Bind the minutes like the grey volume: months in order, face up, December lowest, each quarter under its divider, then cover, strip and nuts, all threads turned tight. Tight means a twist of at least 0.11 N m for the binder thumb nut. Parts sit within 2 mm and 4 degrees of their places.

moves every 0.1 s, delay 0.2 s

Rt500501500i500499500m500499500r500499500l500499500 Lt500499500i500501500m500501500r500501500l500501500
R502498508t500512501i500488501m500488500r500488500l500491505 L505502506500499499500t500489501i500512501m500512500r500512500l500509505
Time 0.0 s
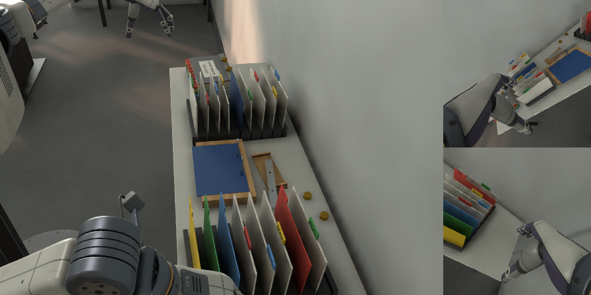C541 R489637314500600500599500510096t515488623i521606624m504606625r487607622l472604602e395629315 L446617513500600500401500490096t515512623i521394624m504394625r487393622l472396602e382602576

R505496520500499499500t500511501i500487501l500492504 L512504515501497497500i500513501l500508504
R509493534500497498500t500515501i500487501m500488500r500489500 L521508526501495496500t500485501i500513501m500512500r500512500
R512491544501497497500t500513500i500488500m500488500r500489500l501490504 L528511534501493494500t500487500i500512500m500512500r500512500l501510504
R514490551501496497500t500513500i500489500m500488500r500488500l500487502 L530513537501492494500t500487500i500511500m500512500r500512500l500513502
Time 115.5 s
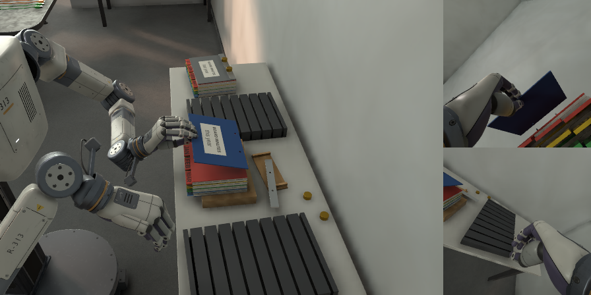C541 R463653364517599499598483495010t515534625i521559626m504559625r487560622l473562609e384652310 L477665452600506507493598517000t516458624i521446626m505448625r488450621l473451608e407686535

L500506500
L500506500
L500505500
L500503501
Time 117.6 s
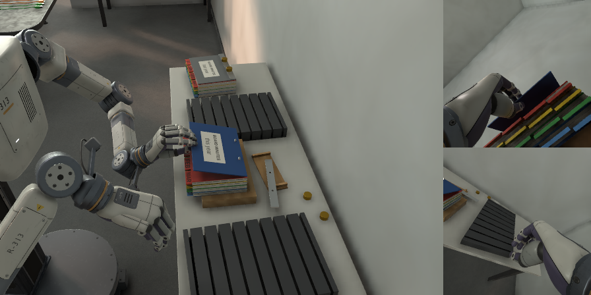C541 R463653364517599499598483495010t515534625i521559626m504559625r487560622l473562609e384652310 L477672452600502506497598517006t516463624i521442626m504443625r488445621l472446608e405688534

L478504497t499502500e493504502
L467502495e489506502
L466491496500500503500t499498501e489505504
L475475499499499510500t500497500e492502504
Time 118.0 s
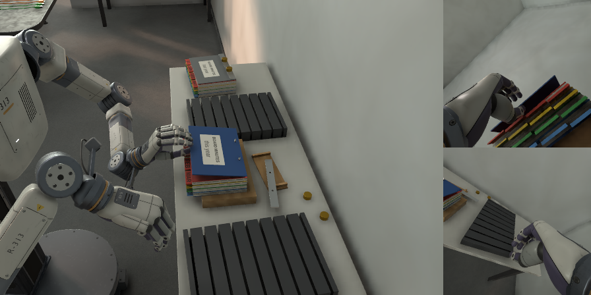C541 R463653364517599499598483495010t515534625i521559626m504559625r487560622l473562609e384652310 L472673452600502506497598517017t515471624i521438625m504439625r488439621l472437609e403689535

L491463505498499515500t500496500i500502500m500502500r500501500l500501500e500498504
L507461511497500518500t501496499m500501500e507493504
L518465517497500519500t502485496i499508498m500504499e513488507
L522469522497500519500t501495499i499502499m500501500e516483509
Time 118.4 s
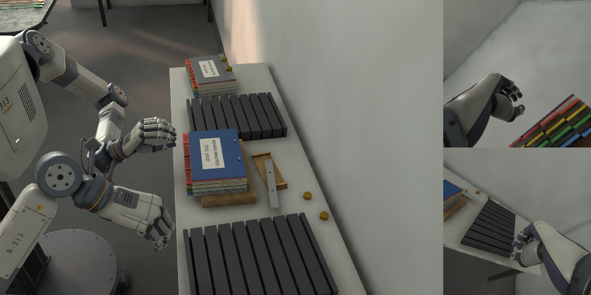C541 R463653364517598499598483495010t515534625i521559626m504559625r487560622l473562609e384652310 L462665452599514507485598516014t515468624i521439625m504440625r488439621l472437609e400689536

L521473527498500519500t501486496i499507498m500504499e516480513
L519477531498500519500t499504501i500499500m500499500e514476518
L517480536497499520500t500495498i500504499m500502499e512472522
L516482538497499520500t499509503i501496502m500497501e509469525
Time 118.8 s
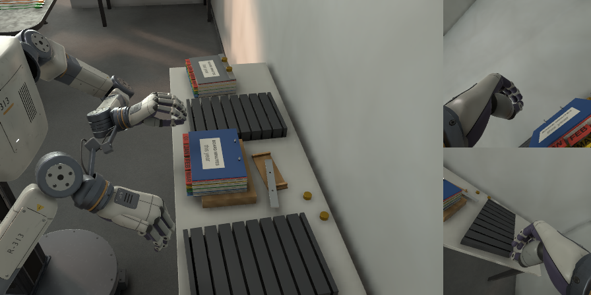C541 R463653364517598499598483495010t515534625i521559626m504559625r487560622l473562609e384652310 L470653460592540506460591513000t516458622i520444624m504442625r488440621l472438609e406683540

L515484539497499520500e506468528
L513487539497500520500e501467528
L509490538497500520500e497469527
L505493536498500519500e494471525
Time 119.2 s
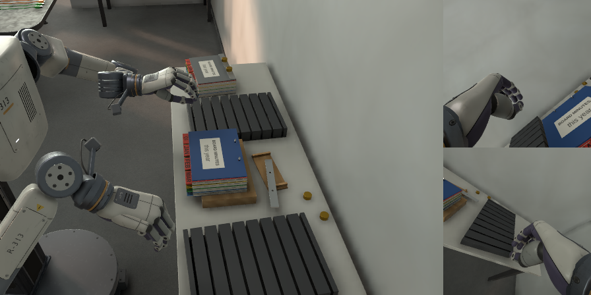C541 R463653364517598499598483495010t515534625i521559626m504559625r487560622l473562609e384652310 L477646475578563505437577510006t515462623i521442625m504441625r488440621l472438609e410671550

L500496535498499520500
L497499533497499520500
L492503530497500520500
L489506529497500519500
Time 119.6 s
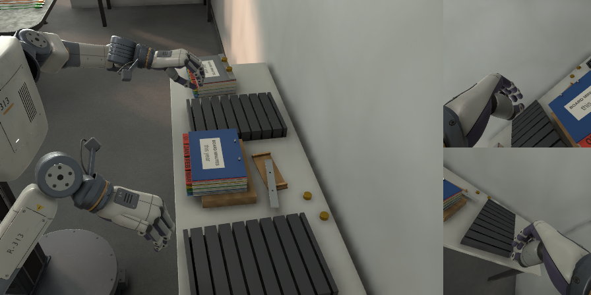C541 R463653364517598499598483495010t515534625i521559626m504559625r487560622l473562609e384652310 L479644490558582504418557508010t515465624i521441626m504440625r488440621l472438609e409659560

L486508528497499520500
L485511528497499520500
L488514523498500517500
L492518515499500510500
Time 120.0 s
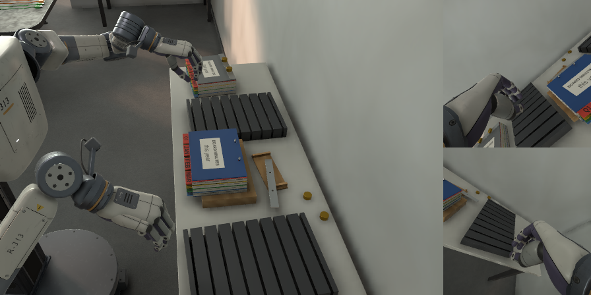C541 R463653364517598499598483495010t515534625i521559626m504559625r487560622l473562609e384652310 L474646502534594501406534506010t515465624i521441626m504440625r488440621l472438609e403652567

L496515507500500505500
L499509502500500502500
hold
hold
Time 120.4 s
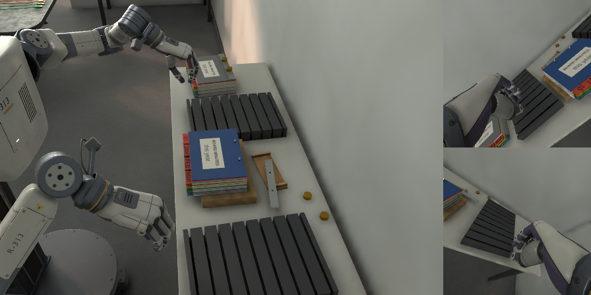C541 R463653364517598499598483495010t515534625i521559626m504559625r487560622l473562609e384652310 L470653509518598499402518505010t515465624i521441626m504440625r488440621l472438609e397650571

hold
L500499500
R500496500e499494499 L500495500e499493501
R500488500e499486499 L500487500e499485501
R500479500e500479500 L500479500e500478501
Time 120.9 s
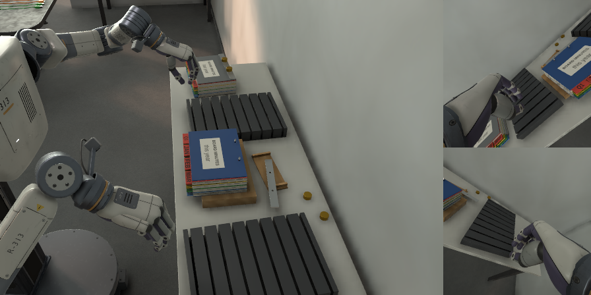C541 R463653364517599499598483495010t515534625i521559626m504559625r487560622l473562609e384652310 L470653509517599499402517505010t515465624i521441626m504440625r488440621l472438609e397650571

R499473500e502477501 L499474500e502476499
R500471500e503476501 L500472500e503476499
R500474500e502476500 L500474500e501476499
R500478500e500477500 L500477500e500477500
